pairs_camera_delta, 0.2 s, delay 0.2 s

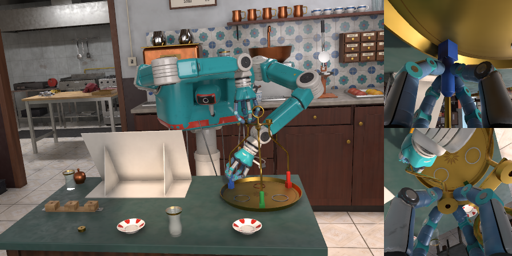R 211 -32 1370, 15 98 14, 11 12 -99, 23, tips 0 -19 123, 18 0 123, 0 17 123, -18 0 123. L 159 200 1473, -55 83 10, 68 51 -52, 12, tips 0 13 122, 15 0 122, 0 -12 123, -12 0 123. Base. Camera 575, -7 -97 -22

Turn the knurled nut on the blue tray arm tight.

R: position x=+0 y=+1 z=-1 rotation rx=+5.4 ry=+33.7 rz=+4.8 grip=-17 thumb thumb_x=+0 thumb_y=+2 thumb_z=-1 index index_x=-1 index_y=+0 index_z=+0 middle middle_x=+0 middle_y=-1 middle_z=+0 ring ring_x=+2 ring_y=+0 ring_z=-1 | L: position x=+1 y=+5 z=+1 rotation rx=-0.2 ry=-0.1 rz=+0.2 grip=-11 thumb thumb_x=+2 thumb_y=-15 thumb_z=-8 index index_x=-33 index_y=-2 index_z=-26 middle middle_x=+6 middle_y=+32 middle_z=-25 ring ring_x=+31 ring_y=-2 ring_z=-25 | base forward=+0 left=+0 turn_left=+0.0
